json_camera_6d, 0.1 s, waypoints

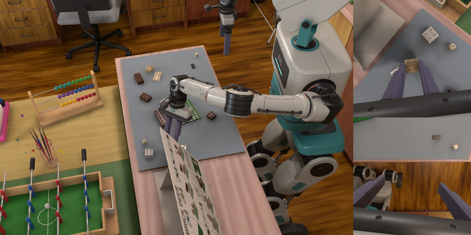R 218 -340 1791, 3 68 73, -5 -73 68, 128. L -23 92 1600, -14 85 50, -86 -36 37, 30. Base. Camera 2112, -3 -68 -73
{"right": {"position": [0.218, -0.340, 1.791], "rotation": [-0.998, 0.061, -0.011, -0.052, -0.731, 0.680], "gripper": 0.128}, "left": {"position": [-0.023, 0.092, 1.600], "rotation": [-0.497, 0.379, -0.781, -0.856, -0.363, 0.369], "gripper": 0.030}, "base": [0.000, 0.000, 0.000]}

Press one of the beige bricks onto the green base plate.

{"right": {"position": [0.218, -0.340, 1.791], "rotation": [-0.998, 0.061, -0.011, -0.052, -0.731, 0.680], "gripper": 0.128}, "left": {"position": [0.036, -0.007, 1.679], "rotation": [-0.796, 0.187, -0.576, -0.558, -0.598, 0.576], "gripper": 0.000}, "base": [0.000, 0.000, 0.000]}
